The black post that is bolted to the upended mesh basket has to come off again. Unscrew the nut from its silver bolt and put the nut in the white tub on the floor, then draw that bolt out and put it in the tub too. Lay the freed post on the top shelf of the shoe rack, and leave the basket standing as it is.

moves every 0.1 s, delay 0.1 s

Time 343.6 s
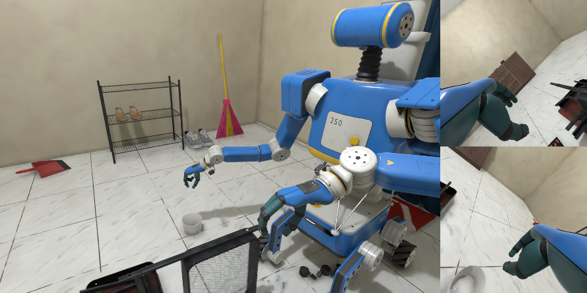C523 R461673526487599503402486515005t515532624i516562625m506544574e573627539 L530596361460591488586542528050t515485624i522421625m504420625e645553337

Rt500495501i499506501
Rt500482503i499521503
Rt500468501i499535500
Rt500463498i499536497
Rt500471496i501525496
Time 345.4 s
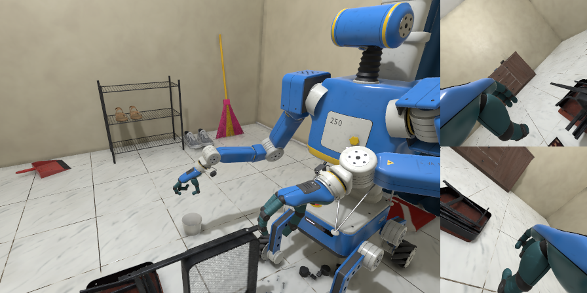C523 R460665493492600494402491480030t516516608i516577609m506544574e562626536 L530596361460591488586542528050t515485624i522421625m504420625e645553337

R510483450499480499500t501510499i501489500
R512482451499480499500i500495500
R515483453499480499500i500496500
R517483456499480499500t499494500i500497499
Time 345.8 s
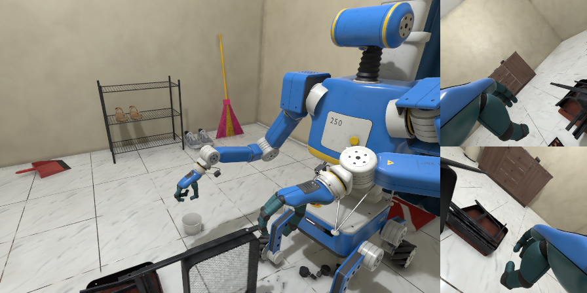C523 R464659473495599491411492455012t517528606i517566608m506544574e556624534 L530596361460591488586542528050t515485624i522421625m504420625e645553337

R518483458500480500500t500496499i501494498m500500497
R519484460500480500500t500501500i500499500m500499500
R521484461500480500500t501503500m500500501
R522484465500481500500t501504501
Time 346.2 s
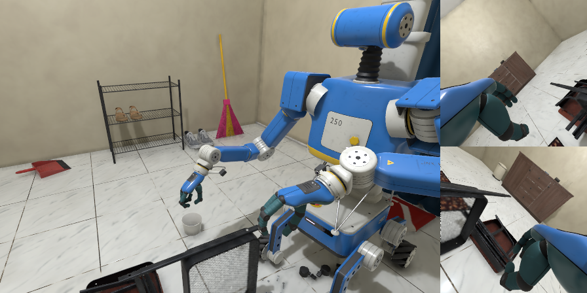C523 R471653456498600490426492433012t517526606i518562607m506544572e549622531 L530596361460591488586542528050t515485624i522421625m504420625e645553337

R524484466500480500500t500499500i500499500
R525484468501480500500t500502499i501497499m500500498
R525486471501480500500t500502500i500500499m500501500
R526486473501480501500t500502500i500501500m500500501
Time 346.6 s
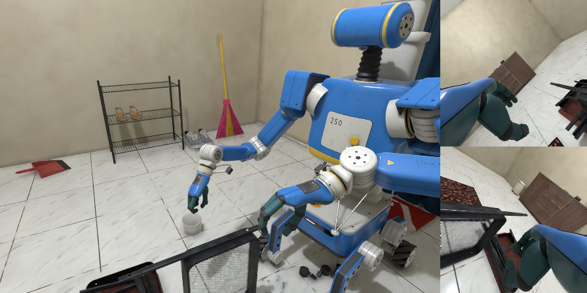C523 R480648442500600491446493416010t518528606i518563608m506543574e544620528 L530596361460591488586542528050t515485624i522421625m504420625e645553337

R527487475500480501500m500500501
R528487477501480501500
R528487479501480501500
R528488482501480501500e492496488
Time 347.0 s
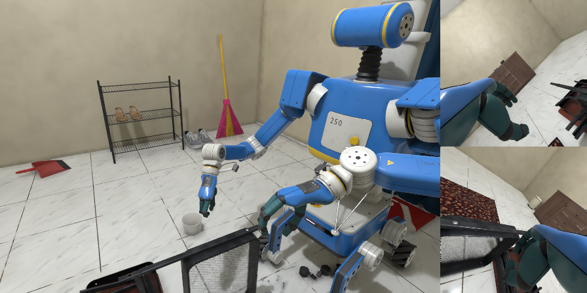C523 R490643432501600493471493405008t518530606i518564608m506544574e540618524 L530596361460591488586542528050t515485624i522421625m504420625e645553337

R528489484501480501500
R528490486501480501500
R529490488502480501500
R528491490502481500500
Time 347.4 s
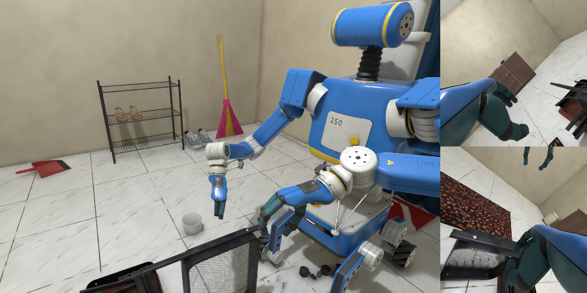C523 R501639426501600495498495400008t518530606i518564608m506544574e536617520 L530596361460591488586542528050t515485624i522421625m504420625e645553337

R528491491502480500500
R528492494502480500500
R527492496501481501500
R525493497501483501500
